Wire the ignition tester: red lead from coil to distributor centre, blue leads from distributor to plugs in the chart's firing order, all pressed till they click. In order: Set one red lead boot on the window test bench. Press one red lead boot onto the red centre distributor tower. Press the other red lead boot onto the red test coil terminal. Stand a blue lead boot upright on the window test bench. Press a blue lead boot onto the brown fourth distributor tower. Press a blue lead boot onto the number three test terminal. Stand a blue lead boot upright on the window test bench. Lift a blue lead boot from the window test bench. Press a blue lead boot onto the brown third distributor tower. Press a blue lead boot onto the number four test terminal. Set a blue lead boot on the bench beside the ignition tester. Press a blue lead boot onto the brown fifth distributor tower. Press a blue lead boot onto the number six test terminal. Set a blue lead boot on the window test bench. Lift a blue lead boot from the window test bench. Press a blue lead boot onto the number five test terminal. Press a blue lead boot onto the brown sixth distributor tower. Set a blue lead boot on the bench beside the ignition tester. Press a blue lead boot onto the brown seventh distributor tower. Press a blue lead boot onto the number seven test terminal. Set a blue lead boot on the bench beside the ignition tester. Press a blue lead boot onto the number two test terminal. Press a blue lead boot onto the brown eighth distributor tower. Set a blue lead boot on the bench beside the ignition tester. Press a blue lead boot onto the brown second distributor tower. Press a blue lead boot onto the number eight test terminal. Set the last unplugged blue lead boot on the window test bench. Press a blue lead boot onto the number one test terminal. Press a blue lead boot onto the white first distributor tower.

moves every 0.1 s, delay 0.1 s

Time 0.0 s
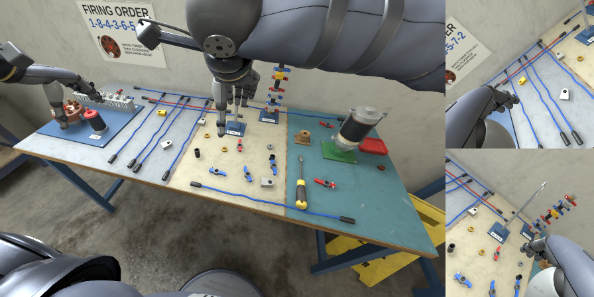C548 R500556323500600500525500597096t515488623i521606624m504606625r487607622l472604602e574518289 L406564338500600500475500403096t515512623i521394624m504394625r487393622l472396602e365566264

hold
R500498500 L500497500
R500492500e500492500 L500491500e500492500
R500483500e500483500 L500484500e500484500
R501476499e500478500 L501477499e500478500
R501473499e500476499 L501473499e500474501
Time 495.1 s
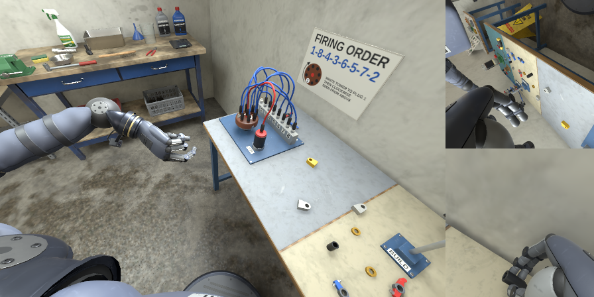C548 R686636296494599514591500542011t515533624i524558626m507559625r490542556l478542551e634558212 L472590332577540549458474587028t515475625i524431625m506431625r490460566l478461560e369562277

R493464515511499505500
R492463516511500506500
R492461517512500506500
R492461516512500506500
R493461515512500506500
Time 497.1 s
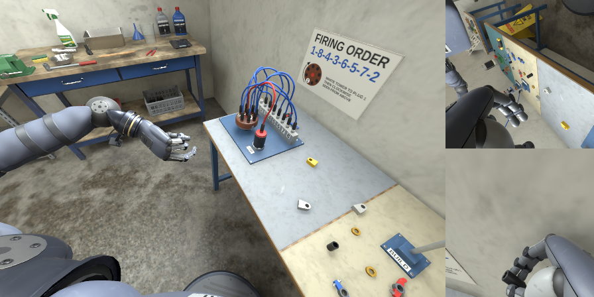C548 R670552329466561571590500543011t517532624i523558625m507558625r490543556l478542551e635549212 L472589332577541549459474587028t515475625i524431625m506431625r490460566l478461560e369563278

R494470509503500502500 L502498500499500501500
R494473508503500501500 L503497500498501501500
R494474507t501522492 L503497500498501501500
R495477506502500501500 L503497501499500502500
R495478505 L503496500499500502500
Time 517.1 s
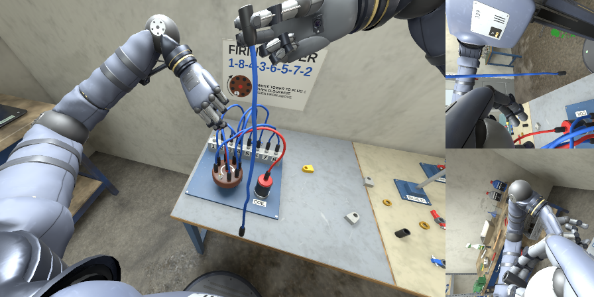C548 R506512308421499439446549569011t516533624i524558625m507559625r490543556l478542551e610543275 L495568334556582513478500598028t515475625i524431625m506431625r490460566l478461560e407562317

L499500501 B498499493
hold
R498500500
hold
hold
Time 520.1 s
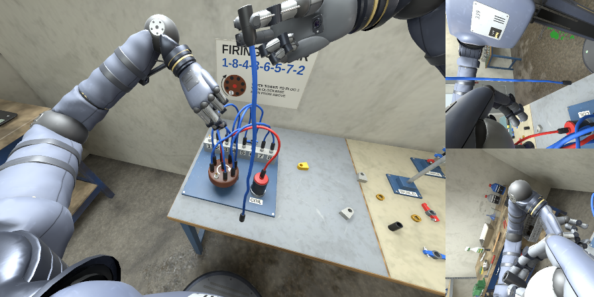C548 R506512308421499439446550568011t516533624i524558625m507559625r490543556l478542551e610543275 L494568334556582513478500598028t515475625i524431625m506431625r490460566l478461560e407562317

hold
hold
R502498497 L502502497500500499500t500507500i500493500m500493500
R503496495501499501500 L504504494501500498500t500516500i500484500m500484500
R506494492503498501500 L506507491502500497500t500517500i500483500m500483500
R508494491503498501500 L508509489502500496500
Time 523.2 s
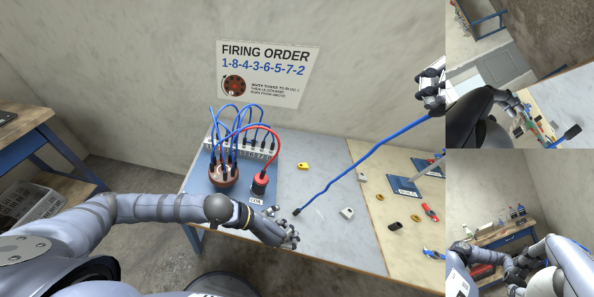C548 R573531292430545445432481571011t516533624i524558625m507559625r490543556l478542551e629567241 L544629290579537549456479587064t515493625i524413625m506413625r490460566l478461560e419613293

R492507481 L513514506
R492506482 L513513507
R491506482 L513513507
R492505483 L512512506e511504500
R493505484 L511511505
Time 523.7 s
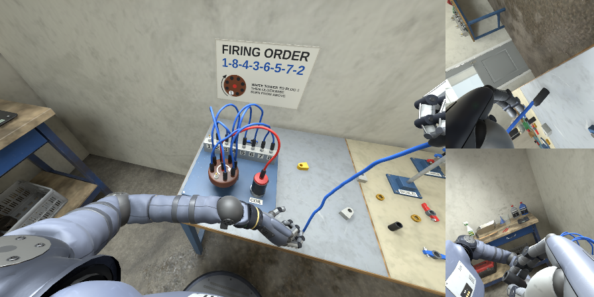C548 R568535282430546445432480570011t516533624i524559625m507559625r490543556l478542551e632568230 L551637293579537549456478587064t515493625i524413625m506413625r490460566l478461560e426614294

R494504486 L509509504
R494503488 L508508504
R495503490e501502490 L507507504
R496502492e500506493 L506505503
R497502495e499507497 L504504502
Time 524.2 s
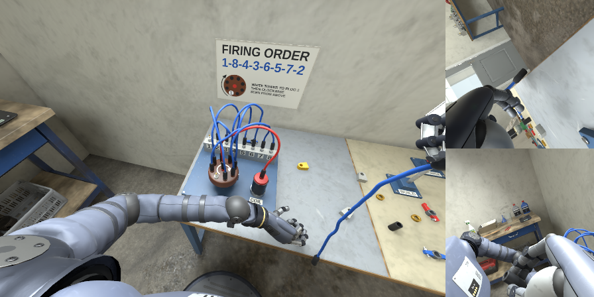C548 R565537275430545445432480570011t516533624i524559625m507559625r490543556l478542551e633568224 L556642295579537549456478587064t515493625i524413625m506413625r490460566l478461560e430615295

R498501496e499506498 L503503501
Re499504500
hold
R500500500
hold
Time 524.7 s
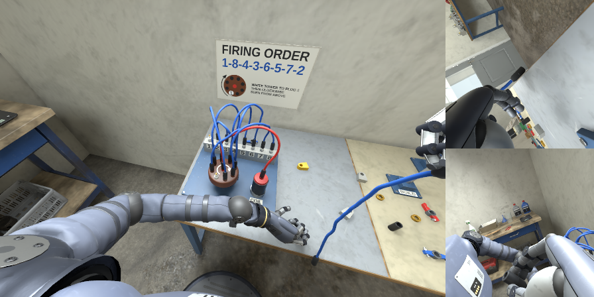C548 R564538274430545445432480570011t516533624i524559625m507559625r490543556l478542551e632570224 L557643295579537549456479587064t515493625i524413625m506413625r490460566l478461560e431615295

hold
hold
R500498503
R501495506
R502493509
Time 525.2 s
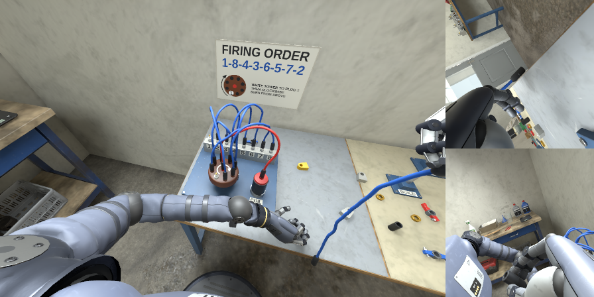C548 R565537275430545445432480570011t516533624i524559625m507559625r490543556l478542551e632570226 L557643295579537549456478587064t515493625i524413625m506413625r490460566l479461560e431615295

R503492511
R503491512
R503490512
R503492512
R502494511
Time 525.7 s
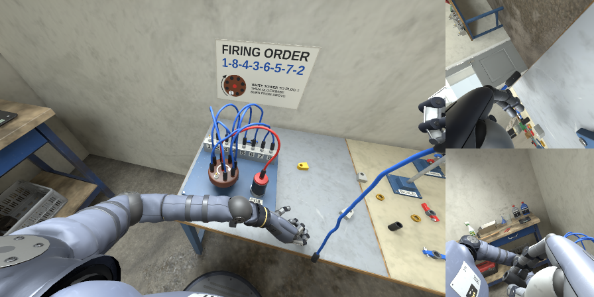C548 R567533282430546445432480570011t516533624i524559625m507559625r490543556l478542551e630570235 L557643295579537549456479587064t515493625i524413625m506413625r490460566l479461560e431615295

R502496511
R503499511
R503501510
R502502509
R502504507
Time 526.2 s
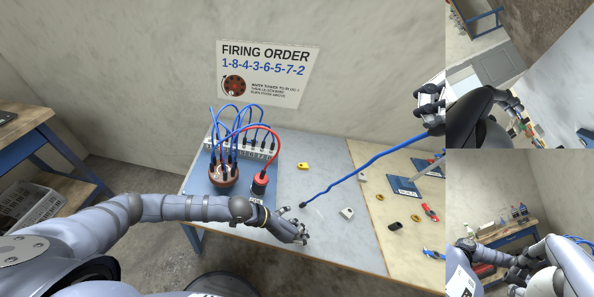C548 R568532287430545445432480570011t516533624i524559625m507559625r490543556l478542551e629570240 L557643295579537549456479587064t515493625i524413625m506413625r490460566l478461560e431615295

R502505507
R501506506
R501506506
R501505505
R501504504
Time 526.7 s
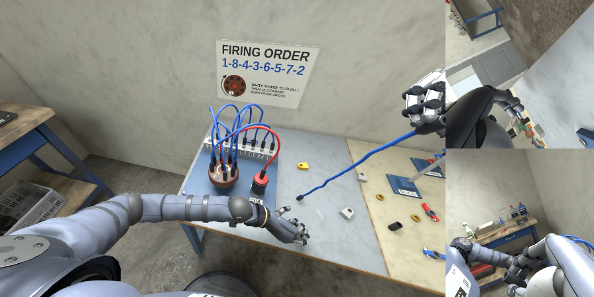C548 R569535290430545445432480570011t516533624i524559625m507559625r490543556l478542551e628571242 L557643295579537549456479587064t515493625i524413625m506413625r490460566l479461560e431615295

hold
hold
hold
hold
hold
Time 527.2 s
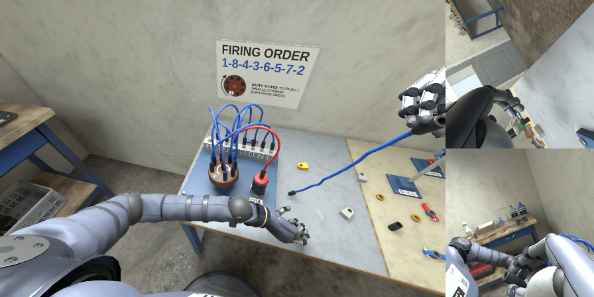C548 R569536291430545445432480570011t516533624i524559625m507559625r490543556l478542551e628572242 L557643295579537549456479587064t515493625i524413625m506413625r490460566l478461560e431615295

hold
hold
L501502504500497501500t500493500i500508500m500508500
L503503510500493502500t500488500i500512500m500512500
L504505515500489503500t500488500i500512500m500512500
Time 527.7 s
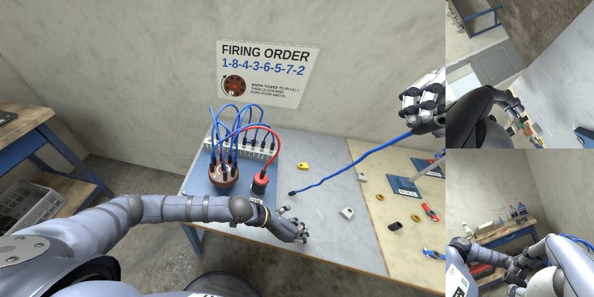C548 R569536291430545445432480570011t516533624i524559625m507559625r490543556l478542551e628572242 L557644298576538553452478585052t515488625i524420625m506420625r490460566l479461560e432617292

L505506519500486504500t500490500i500505500m500505500
L506508521500485505500t500497500i500505500m500505500
L506507521500485505500t500497500
L506507521500484505500t500497499m500503499l500500499
L506507522500484505500t501486497i499507499m500507498r500500498l501500498
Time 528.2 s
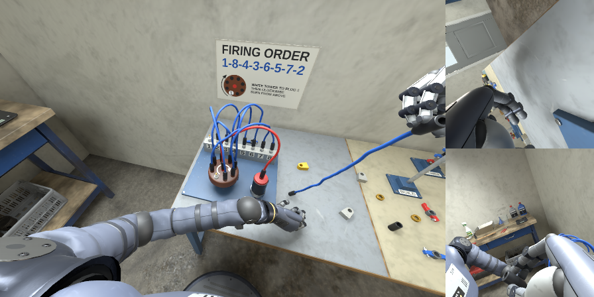C548 R569536291430545445432480570011t516533624i524559625m507559625r490543556l478542551e628572242 L560648309556544571433473569034t515478625i524429625m506428625r490460566l478461560e441624281

L507507521500487505500t500499500i500501500m500501500r499500500l501500500
L508506520500489504500i500499500m500499501
L510504520500492502500t499507501r500500501l500500501
L511503519500496501500
L509501516
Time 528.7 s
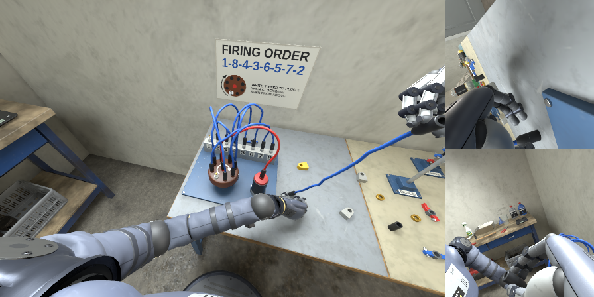C548 R569536291430545445432480570011t516533624i524559625m507559625r490543556l478542551e628572242 L564651321540547579424469557033t515477624i524429625m506429625r490460566l479461560e452625279

L507501510
L504500505
hold
hold
L499500500
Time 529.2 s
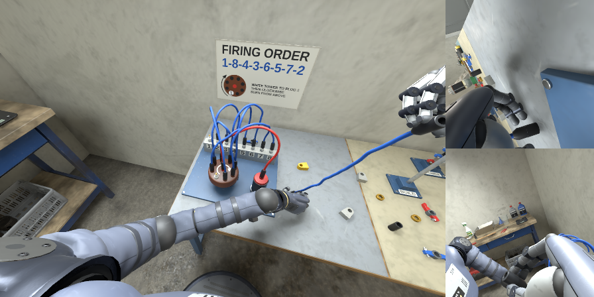C548 R569536291430545445432480570011t516533624i524559625m507559625r490543556l478542551e628572242 L566651324540547579424469557034t515478624i524429625m506429625r490460566l479461560e454624281

Lt500496500i500504500m500504500
Lt500495500m500505500
Lt500495500i500504500m500505500
Lt500496500i500505500m500505500
Lt500496500m500505500
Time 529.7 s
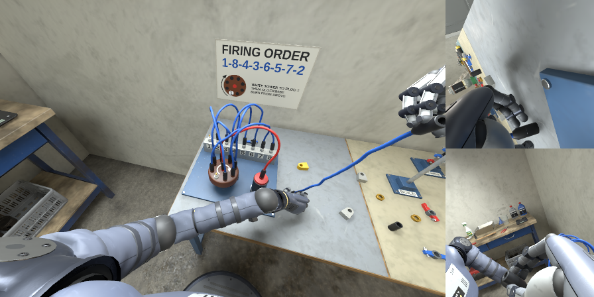C548 R569536291430545445432480570011t516533624i524559625m507559625r490543556l478542551e628572242 L566651324540547579424469557023t515473624i524434625m506435625r490460566l479461560e454624281

Li500505500m500505500
Lt500496500i500505500m500505500
Lt500496500i500505500m500505500
Lt500496500i500505500m500506500
Lt500501500i500501500m500503500
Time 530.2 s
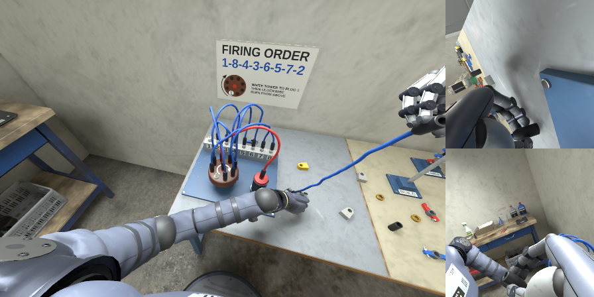C548 R569536291430545445432480570011t516533624i524559625m507559625r490543556l478542551e628572242 L566651324540547579424469557013t515469625i524440626m506442626r490460566l479461560e454624281

Lt500494498i499503499m500503498r500500499l500500499
Lt501487496i499505498m499505497r500500497l500500498
Lt502481494i499508497m499507496l501500497
Rm498490496 Li499509497m499508496r500500497
Lm500508496r500500497l501499497
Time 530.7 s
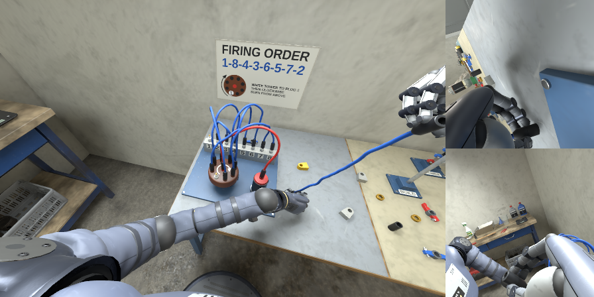C548 R569536291430545445432480570011t516533624i524559625m507559625r490543556l478542551e628572242 L566651324540547579424469557010t515467624i524441625m506443625r490460563l479461557e454624281

Li498508497r500500497
Lr500500497l500500498
Li498508497r500500497l500500498
hold
Lr500499498l500499498
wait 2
Lr499499499l500499499
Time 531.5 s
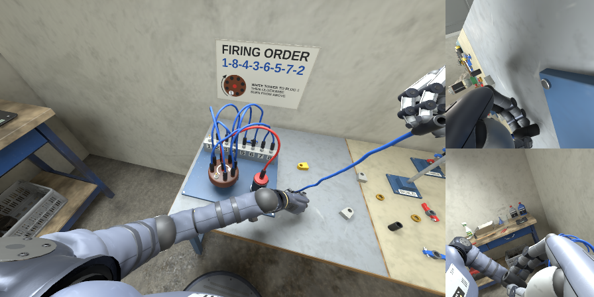C548 R569536291430545445432480570011t516533624i524559626m505559625r490543556l478542551e628572242 L566651324540547579424469557010t515468624i524442625m506443625r490459557l478459552e454624281

hold
Rt501521492i499490496m500491496
Lr500499499l500499499
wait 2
R500503499502499499500 L500495500e502502497
R501507498504497497500 L500490499e502501498
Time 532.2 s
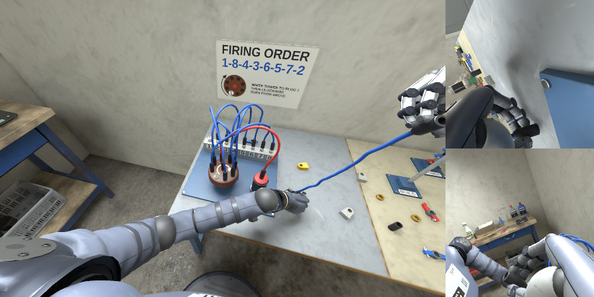C548 R569536291431546445431480570011t515533624i525558625m505559625r490543556l478542551e628572242 L566650324540547579424469557010t515468624i524442625m506443625r490458556l478458551e454624281

R501509497506495496500 L501486498
R500510496507494494500 L501483499499500501500
R499512494509492493500 L501482499
R497512493512490492500 L502481498498501500500
R495510492513490493500 L502485497498501501500
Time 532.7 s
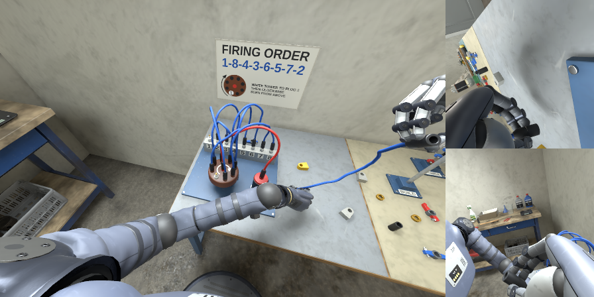C548 R569543288444562445421478557011t515533624i525559625m505559625r490543556l478542551e627572245 L566642323540549578424469558010t515468624i524442625m506443625r490458556l478458551e455623283

R493507491513491493500 L502488497498501501500
R493506488513491494500e500497502 L502493497497501501500
R493506487514490494500 L503495498497501501500
R494509485514490494500 L503497498497501501500
R495512484514491495500 L502497498498501501500
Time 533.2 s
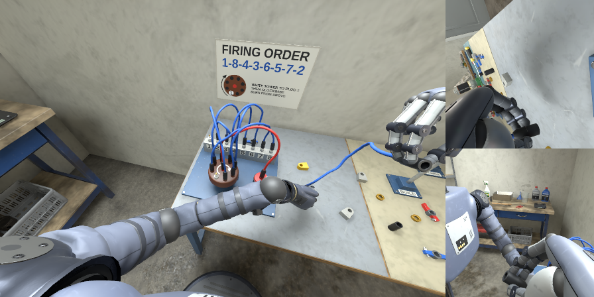C548 R567547282462581455410477536011t515533624i525559625m505559625r490543556l478542551e626572246 L568638322540553575426471561010t515468624i524442625m506443625r490458556l478458551e458621285

R498516482514492495500 L501498498498501501500
R501520480515492495500 L501497498498500501500
R503524478515491495500 L501497500
R504526477515491496500 L501496500499500500500
R505527477515492496500 L500497500498500500500
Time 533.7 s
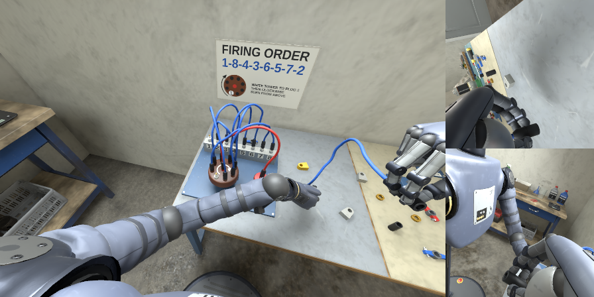C548 R568559272475593475403478514011t515533624i525559625m505559625r490543556l478542551e628576235 L568637321540556573427471562010t515468624i524442625m506443625r490458556l478458551e459620286

R505528477515493495500 L500496501498499500500
R506526477515493496500e504505457 L500496501
R507523477515493496500e504500452 L500496501499499500500
R506515479515493497500e499504462 L500495501498499500500
R504506481515493497500e494514479 L500494501498499500500
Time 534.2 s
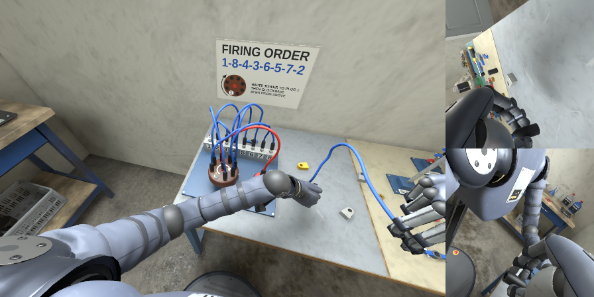C548 R571572261484599500401484496011t515533624i525559625m505559625r490543556l478542551e630579213 L568635322538558571426473562010t515468624i524442625m506443625r490458556l478458551e460619287

R504494487514493498500e495512495 L500495501498499500500
R504484493513494498500e500500502 L500495501498499500500e501496507
R505475501512494498500 L500494501498499500500e499494510
R506471509511494499500 L498493501498498500500e497495509
R510472519511495500500i497489496m500490495 L495493502499498499500e496498505
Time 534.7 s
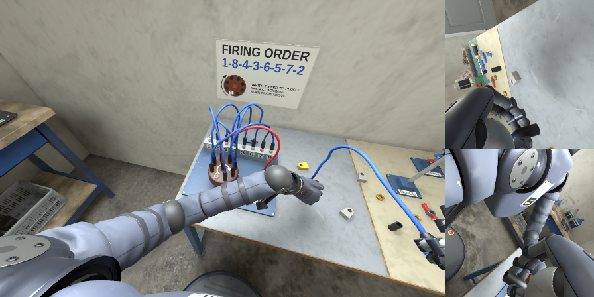C548 R575561261486596525402491480011t515533624i525558625m505559625r490543556l478542551e631577214 L568631322536561570424476560010t515468624i524442625m506443625r490458556l478458551e460617290

R514477527510495500500 L493492503500497498500e494501501
R519488534509494500500 L492492505500496497500
R522500537509493501500e501496513 L491492505501496497500
R525513536510493501500e499502505 L491492506502496497500
R527523532510493501500e499502495 L491491506502496497500
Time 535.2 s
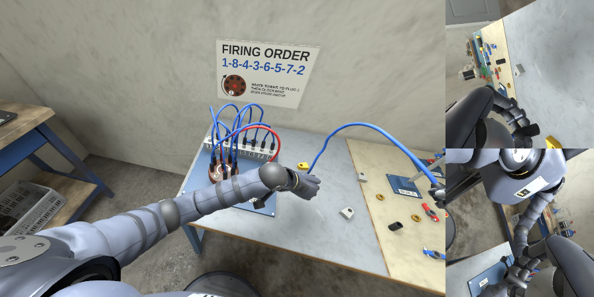C548 R585559278481591538405494469011t515533624i524559625m506559625r490543556l478542551e633570218 L564628324535559573419479555010t515468624i524442625m506443625r490458556l478458551e457618290

R526532525509493501500e498508490 L492491505501496498500
R524539519509493501500e499505481 L493492504501496498500
R521544511508493501500e497510479 L496493504501496498500
R519548504507493501500e493520483 L498493503500497499500
R517551498506494502500e492519480 L499494503
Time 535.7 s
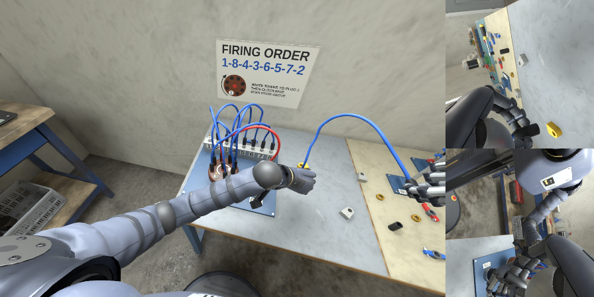C548 R597580287473584548410496456011t515533624i524559625m506559625r490543556l478542551e631576211 L561623327532557576415481549010t516468624i524442625m506443625r490458556l478458551e455619289

R515552495505494501500e493514477 L500494503500498500500
R513552491505494501500e491517480 L500494503499498500500
R512552489504495501500e491514481 L501494502
R511553489504495501500e492510481 L502494502499499500500
R510553489504495501500e491513486 L503494502499498500500
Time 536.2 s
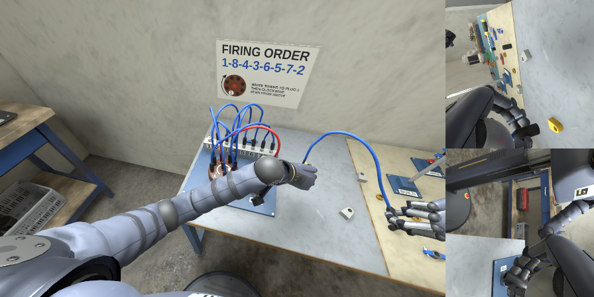C548 R604609283465578552416498446011t515533624i524559625m506559625r490543556l478542551e626584199 L561620329530558576414482548010t516468624i524442625m506443625r490458556l478458551e457618290

R510553489503496501500e489518490 L503494503498498500500
R510552489503496500500e488519494 L503493504498498500500
R508553490503496500500e489517497 L504491504498498500500
R506552492502497501500 L505490504498498500500
R505546494501498501500 L505491504498499500500e507493508
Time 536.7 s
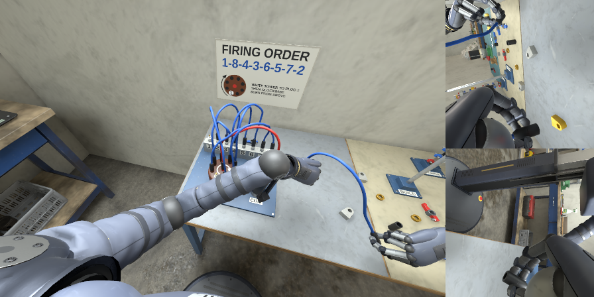C548 R608637277459574554420499440011t515533624i524558625m506559625r490543556l478542551e620594197 L563616331527561575412484545010t516468624i524442625m506443625r490458556l478458551e462616292

R504538495501498500500 L504492503498499500500e504491510
R503528496 L503493503498499500500e502491510
R502519498 L502494502498499500500e501492509
R501510499 Le500495506
hold
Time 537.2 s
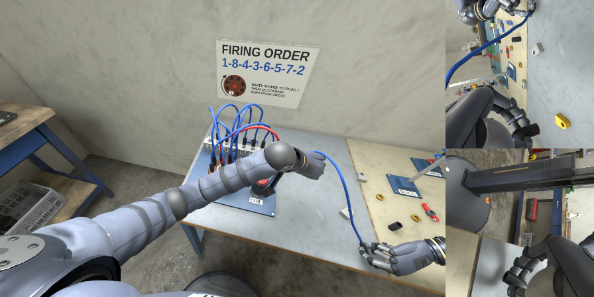C548 R610651276458573554421499439011t515533624i524558625m506559625r490543556l478542551e617599198 L565613332525563573411485544010t515468624i524442625m506443625r490458556l478458551e463611297

R499500500 L500500500
hold
hold
R500500500
R500500500501500500500t500511497i499494498m500495498
Rt501500500i500499500m500499500
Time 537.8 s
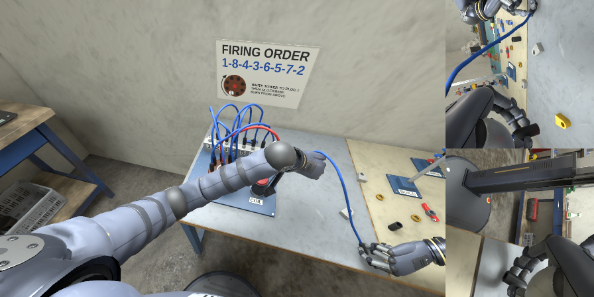C548 R610651276458573554421500439011t515533624i524558625m506559625r490543556l478542551e617599198 L565614332525563573411485544010t515468624i524442625m506443625r490458556l478458551e463611297

Rt500498500i500502500m500501500
Rt500498500i500503500m500503500
Rt500497500i500504500m500504500
Rt500493500i500509500m500509500r500499502l500499501
Rt500485500i500516500m500516500r500497503l501498505
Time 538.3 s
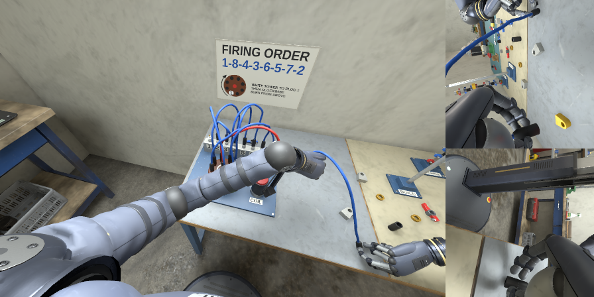C548 R610651276458573554421500439019t515529624i524562625m506563625r490543556l478542551e617599198 L565614332525563573411485544010t516468624i524442625m506443625r490458556l478458551e463611297

Rt500483500i500519500m500519500r500498506l500499504
Rr500499504l501498504
Rl501499505
Rr500500502
Rr500500502
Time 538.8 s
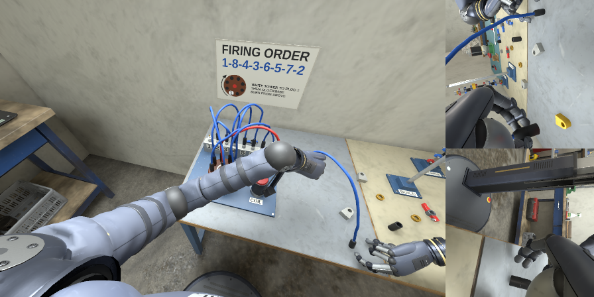C548 R610651276458573554421500439056t515511624i524582625m506583625r490541562l479539557e617599198 L565614332526563573411485544010t516468624i524442625m506443625r490458556l478458551e463611297

Rr500500502
Rr500500502
Rr500500502
R500499500499500499500r500500502
R502496499497500498500
R503492498496500497500
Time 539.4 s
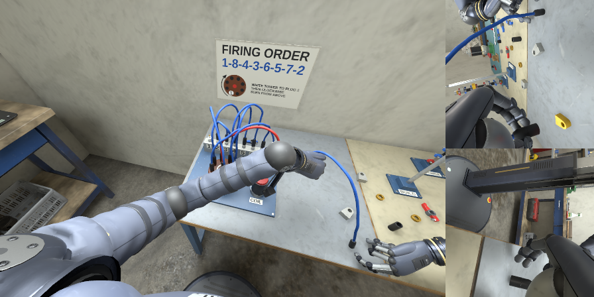C548 R610651275459575553421500439057t515510624i524582625m506583625r490540565l479539559e617598198 L565614332526563573411485544010t516468624i524442625m506443625r490458556l478458551e463611297

R505489498494500496500
R506486497493500494500
R506484497492500493500
R506484497491500493500
R506486497492500494500
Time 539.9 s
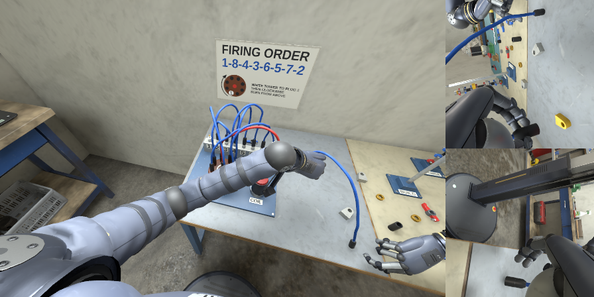C548 R614644273468585542421500439057t515510624i524582625m506583625r490540566l479539559e622592199 L565614332526563573411485544010t516468624i524442625m506443625r490458556l478458551e463611297

R505489498494500495500
R503494499496500497500
R501497500
R500499500
hold
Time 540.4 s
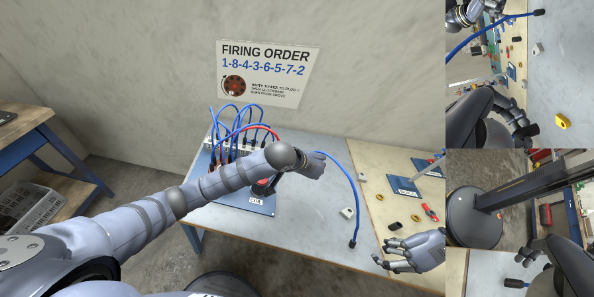C548 R615641273472589536421500439057t515510624i524582625m506583625r490540566l479539559e623589200 L565614332526563573411485544010t516468624i524442625m506443625r490458556l478458551e463611297

hold
R493504500504499501500t500505500i500495500m500495500
R486510501507498501500
R480515503510498501500t500505500i500495500m500495500
R478516506511499501500t500504500i500495500m500495500
R480515509508499501500t500504500i500495500m500495500
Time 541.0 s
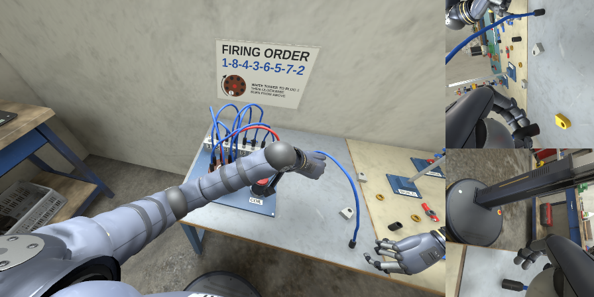C548 R608646275470583547422507438046t515516624i524577625m506577625r490540566l479539559e620594196 L565614332526563573411485544010t516468624i524442625m506443625r490458556l478458551e463611297

R483512512505499501500t500504500i500495500m500495500
R488508511t500504500i500495500m500495500
R493505508t500504500i500495500m500495500
R497502504t500504500i500495500m500495500
Rt500504500i500495500m500495500
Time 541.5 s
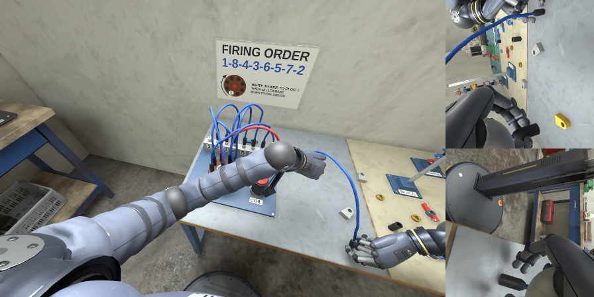C548 R602650279469581550423509437034t515521624i524569625m506570625r490540566l479539559e617599198 L565614332525563573411485544010t516468624i524442625m506443625r490458556l478458551e463611296

Rt500504500i500495500m500495500
Rt500505500i500495500m500495500
R500500500t500505500i500495500m500495500
Rt500505500i500495500m500495500
Rt500505500i500494500m500495500
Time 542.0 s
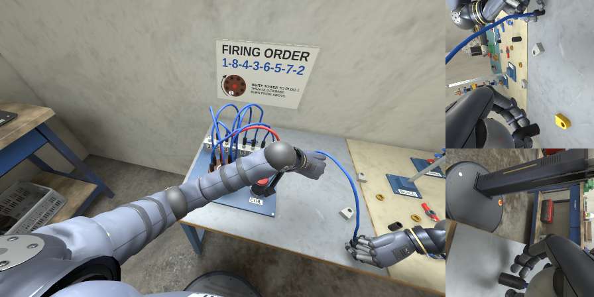C548 R602650280469581550423509437019t516528625i524562626m506562625r490540566l479539559e617599198 L565614332526563573411485544010t516468624i524442625m506443625r490458556l478458551e463611297

Rt499505500i500494500m500495500
Rt499505500i500494500m500495500
Rt500500499i500500499m500497500
Rt501508497i499496498m500497498
Rt502515495i498493497m500495497r500500497l500500498
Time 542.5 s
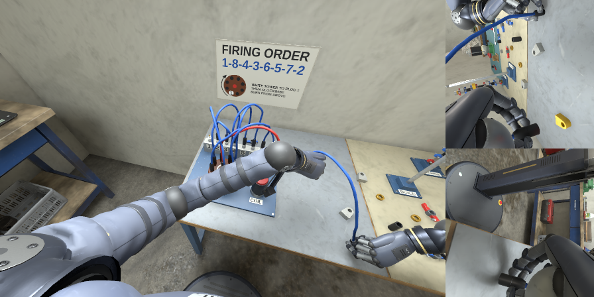C548 R602650280469581550423509437013t515529625i524557626m506557626r490540566l479539559e617599199 L565614332526563573411485544010t516468624i524442625m506443625r490458556l478458551e463611297

Rt502520494i498491497m500493496l501500497
Ri498490497r500500497
Rr500500497l501501497
Rt501517495
Rr500500497l500500498
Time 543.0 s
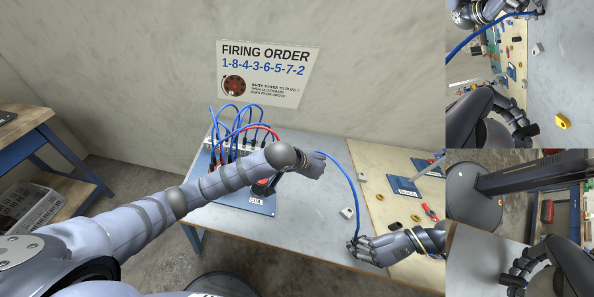C548 R602650280469581550423509437010t515532624i524557626m507557625r490540561l479539555e617599199 L565614332526563573411485544010t516468624i524442625m506443625r490458556l478458551e463611297

Rr500501497l500500498
R500499500 L499498500
R499495500 L499492502
R498491500t502517494r500501498l500501498 L498485504
R497486501500501500500 L496475505501502499500
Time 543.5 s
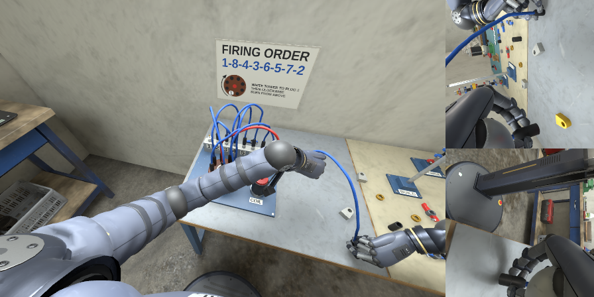C548 R602649280469581550423509437010t515532624i524557626m507557625r490541558l479540553e618598198 L565611332525563573411485544010t516468624i524442625m506443625r490458556l478458551e463610298

R495480502500502500500 L493467507501503499500e496483519
R491473504500503500500r499501499l500501499 L490459510501503498500e490473529
R486469507500504501500 L486454512501503498500e485463535
R480467510501505501500 L482452511501504498500e483464531
R475467512501506501500 L479455510500505498500e478464527
